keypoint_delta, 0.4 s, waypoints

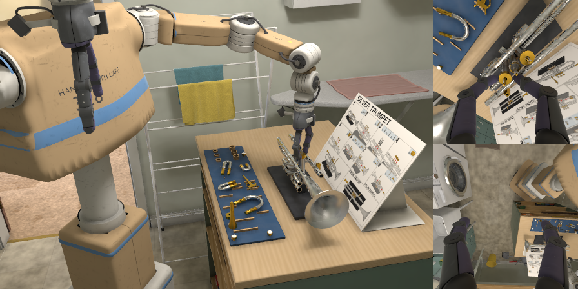R -199 215 596, 0 100 0, -17 0 99, 126, tips 0 -74 146, 0 74 147. L 234 627 1178, 0 100 0, 57 0 82, 27, tips 0 22 146, 0 -22 146. Base. Camera 784, -3 44 90, 100 6 0

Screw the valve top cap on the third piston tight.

R500500500500500500500500500 L500500499490499477507499525t500488497i500516495 B500500500
